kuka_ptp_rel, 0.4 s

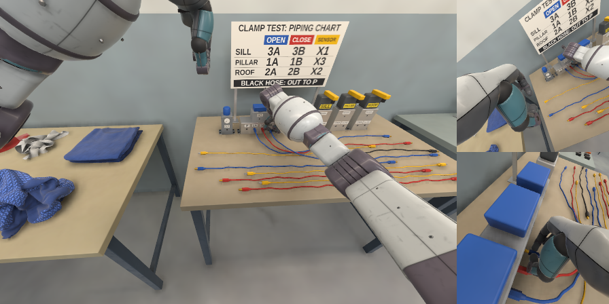R joints 94 23 -47 57 28 -98 116, 985 -303 32, 26 26 -93, -5 -96 -28, 1, tips 24 42 133, 27 69 136, 9 56 78. L joints 122 29 -56 113 67 -115 70, 655 22 429, 0 0 -100, -100 0 0, 13, tips 24 -34 133, 26 -81 135, 8 -55 93. Torso joints 419. Base. Head -4 40. Camera 227 -6 531, 76 -5 -64, -7 -100 0

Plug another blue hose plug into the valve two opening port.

R: PTP_REL {A1 0.32, A2 -0.19, A3 0.04, A4 -0.61, A5 -0.07, A6 0.15, A7 -0.30}
R: GRIP(0.0)
R: SET_thumb({thumb_x 0.3, thumb_y 1.6, thumb_z -0.2})
